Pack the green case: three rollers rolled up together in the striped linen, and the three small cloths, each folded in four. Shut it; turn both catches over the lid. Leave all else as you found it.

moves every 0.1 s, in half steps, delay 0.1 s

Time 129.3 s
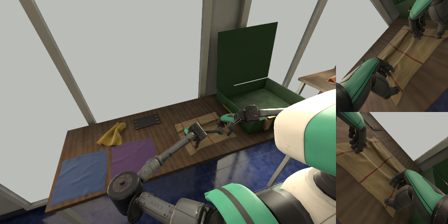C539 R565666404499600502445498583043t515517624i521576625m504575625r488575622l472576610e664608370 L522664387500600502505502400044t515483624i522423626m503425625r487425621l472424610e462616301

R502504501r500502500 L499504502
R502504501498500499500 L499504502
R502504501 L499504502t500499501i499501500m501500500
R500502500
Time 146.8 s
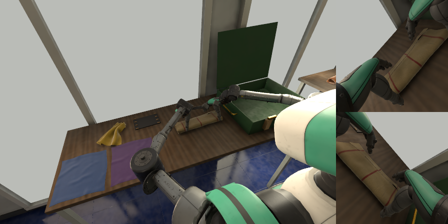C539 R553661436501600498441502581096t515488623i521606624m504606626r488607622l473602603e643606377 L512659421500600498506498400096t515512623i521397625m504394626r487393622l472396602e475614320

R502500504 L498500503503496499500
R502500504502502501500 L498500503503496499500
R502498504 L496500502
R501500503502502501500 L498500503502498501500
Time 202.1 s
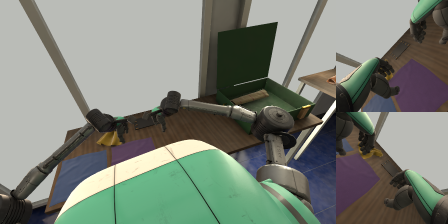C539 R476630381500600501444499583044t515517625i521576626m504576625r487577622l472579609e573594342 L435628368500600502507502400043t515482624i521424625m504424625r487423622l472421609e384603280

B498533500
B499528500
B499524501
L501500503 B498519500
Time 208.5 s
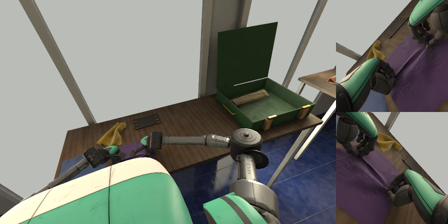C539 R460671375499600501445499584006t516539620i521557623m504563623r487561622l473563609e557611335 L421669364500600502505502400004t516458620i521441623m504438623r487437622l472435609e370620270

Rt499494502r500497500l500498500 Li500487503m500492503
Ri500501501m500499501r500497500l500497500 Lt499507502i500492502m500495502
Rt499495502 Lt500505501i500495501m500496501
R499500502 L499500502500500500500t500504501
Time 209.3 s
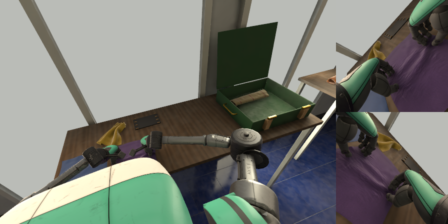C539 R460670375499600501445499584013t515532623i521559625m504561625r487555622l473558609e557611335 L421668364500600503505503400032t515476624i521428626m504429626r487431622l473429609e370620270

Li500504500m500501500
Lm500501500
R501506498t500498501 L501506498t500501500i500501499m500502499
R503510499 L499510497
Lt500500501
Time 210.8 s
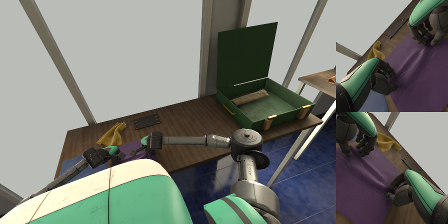C539 R460670374499600501445498584011t516533623i521558625m504561625r487555622l472556609e558611335 L422668364500600502505502400019t514470624i521437625m504436625r487438622l473436609e370620270

Lt502481493i499509497m500505498r500502500
Ri500500501r500499500 Lt501493498i500503499m500502500r500502500l500501500
Lt499516506i501494503m500496503r500497500l500497500
Lt499516505i501493503
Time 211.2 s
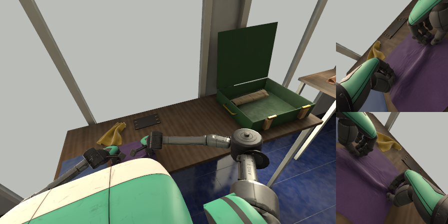C539 R460670375499600501445498584011t516533623i521558625m504560625r487554622l472556609e558611335 L421669364500600503505503400000t516454620i521443623m504441623r487441622l473438609e370620270

Rm500499500 Li501492504m500495503
Lt500510502i500493502
Rt500498501l500499500 Lt500508502i500493502m500495502
Rr500499500 Li500493502
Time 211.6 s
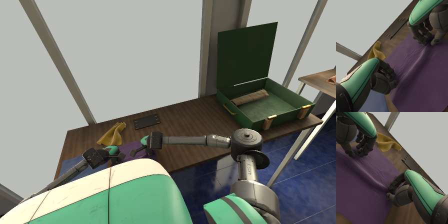C539 R460670375499600502445498584010t516533624i521557625m504560625r487554622l472556609e558611335 L421668364500600503505503400012t515466623i521440625m504439625r487437622l473435609e370620270

R499502502500500500500i501500500 L499502502500500500500t500507502i500493502
Rt500498501
Ri500499500m500499501 Li501494501
Rt500499500m500499500l500499500 Lt499505501m499499500
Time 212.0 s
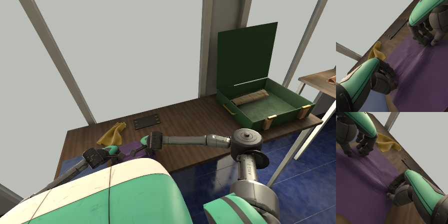C539 R460670375499600502445498584011t515532624i521557625m504559625r487553622l472555609e558611335 L421668364500600504505504400019t515469625i521435627m504436626r487437622l473435609e370620270

Rr500499500 L500504500i501498500
Rt499500500i500499500m500499500l500499500 Li500500499
Li500501499m500502499
Lt499503500i499503499
Rm500499500r500499500 Li499503499m501502499
Rt500505499i500497499m500498499l500499500 L500500500i500503500
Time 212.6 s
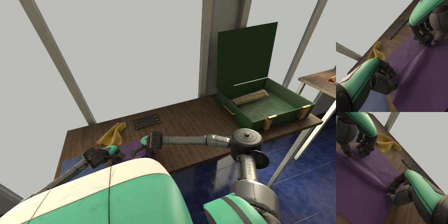C539 R460670375499600502445498584009t515533624i521556625m504558625r487552622l472554609e558611335 L421668364500600504505504400019t515470625i521435626m503437625r487437622l473435609e370620270

R502504501t501514496i499492497m500496498 L500490500
R502506501498500499500t502523491i499488495m500494497 L500480500t499501500i500501500
R502506501t503523490i499488495m500493497 L497476501t500498500
Rr500499500 L497480501t501497500
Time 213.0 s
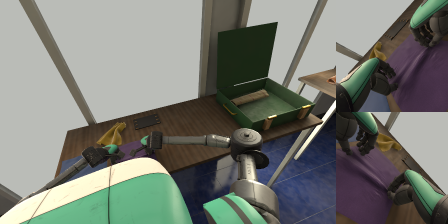C539 R460671375499600501445499584000t515539622i521553624m504554623r487551622l472553609e557611335 L421665364500600503505503400019t514472625i521438625m504437625r487437622l473435609e370619270

Ri499487495l500499500
Rt503522490m500495498r500498500
Rt503523490i499486494l500498500 L502500501
Rm501494498
Rm501494498
Ri501485494r500499500
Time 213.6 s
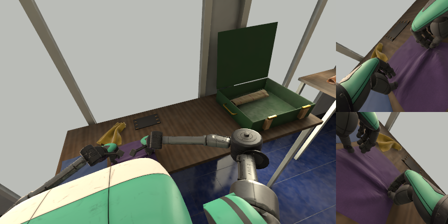C539 R460670375499600501445499583000t514539623i519553625m504553624r487549622l472551609e558611335 L421664364500600503505503400016t515469625i521438625m504437625r487437622l473435609e370619270

Rt504524489 L500502500
Rl501499500 L499504502
hold
hold
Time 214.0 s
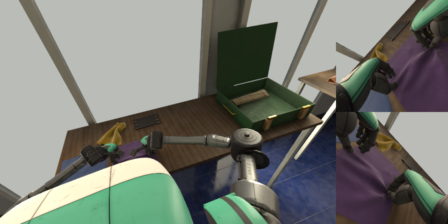C539 R460670375499600501445498584000t515540623i522552625m504553624r487548622l473550609e558611335 L421664364500600503505503400016t515469625i521438625m504437625r487437622l473435609e370619270

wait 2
L501500498t500504500i500495500m500496500r500496500l500495500
L502500497t500510500i500490500m500490500r500490500l500490500
L501500494t500514500i500485500m500485500r500489500l500487500
L501502494t500514500i500487500m500487500r500489500l500487500
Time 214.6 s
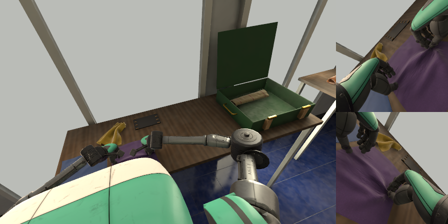C539 R460670375499600501445498584000t515540623i522552625m504553624r487548622l473550609e558611335 L421664364500600504505504400030t515476625i521431625m504430625r487430622l473428609e369619270

L501502494r500491500l500492500
L503502495
L502502497
L500502496
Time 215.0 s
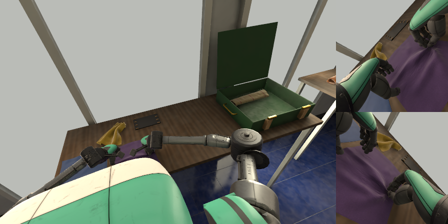C539 R460670375499600501445498584000t515540623i522552625m504553624r487548622l473550609e558611335 L422664362500600504505504400051t515487625i521420625m504420625r487420622l473418609e369619269

L499500497
hold
hold
Rr500499500 L500508500
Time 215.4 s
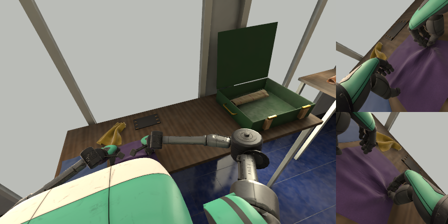C539 R460670375499600501445498584000t515540623i522552625m504553624r487548622l473550609e558611335 L422664362500600503505503400052t515487625i521420625m504420625r487420622l473418609e369619269

L501514498
L502520497
L501518498502498501500
L501516498
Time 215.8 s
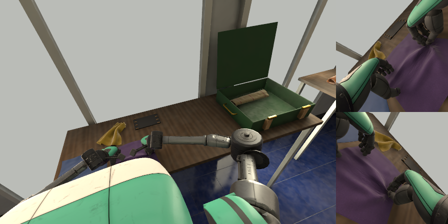C539 R460670375499600501445498584000t515540623i522552625m504553624r487547622l473550609e558611335 L422668361500600504506504400052t515487625i521420625m504420625r487420622l473418609e369621268

L501510498
Ri498485494 Lt500499500
Rm500494498
Lt501500500
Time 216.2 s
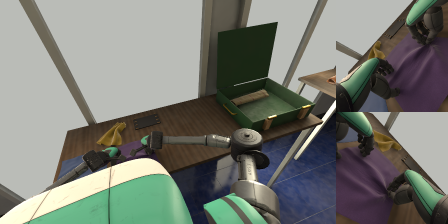C539 R460670375499600501445498584000t515540623i522552625m504553624r487547622l473550609e558611335 L422668361499600504506504400051t514487624i521420625m504420625r487420622l473418609e369621268

Rt504524489m500493497l500499500
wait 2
Lt501494500i500506500m500505500r500506500l500505500
Lt501489500i500511500m500511500r500511500l500510500
Lt501491500i500504500m500502500r500505500l500505500
L497510501t502475495i500510498m500504499r500504500l500504500
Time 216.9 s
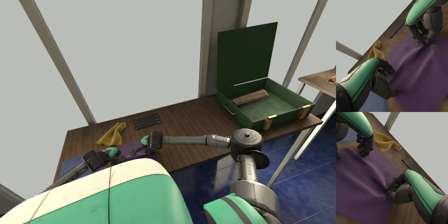C539 R460670375499600501445498584000t514541622i523551625m504552625r487547622l473549609e558611335 L422668361500600504506504400040t514482624i521428625m504427625r487427622l473425609e369621268

Lt504463488i499517495m500508497r500504500l500504500
Lt504466487i499518495m500511497r500505500l500505500
Ri497486494 Lt502484493i500511497m500509498r500506500l500507500
L500502500t497527509i501488504m500496503r500499500l500499500
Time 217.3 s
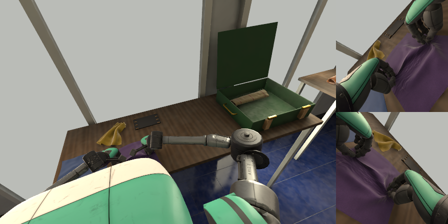C539 R460670375499600501445498584000t514541622i523551625m504552625r487547622l473549609e558611335 L422669361499600504506504400000t517451616i520441622m504434623r487431622l473429609e369621268

Lt497534510i501486504
Lt497535508i501485504
Rm501493497 Lt499518503i501491502
R499500502500500500500 L500502500500500500500t500512501i500501500
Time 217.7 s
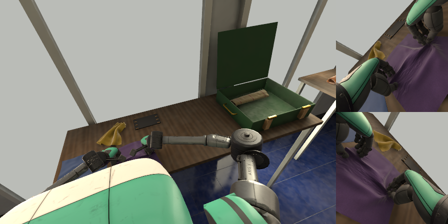C539 R460670375499600501445498584000t514541622i523550625m504552625r487547622l473549609e558611335 L422668361500600505506505400033t515477625i521427626m504431625r487430622l473428609e369621268

Lt500508500i499505499
Lt500506500
L498504499t499502500i500502499
Lt499501500
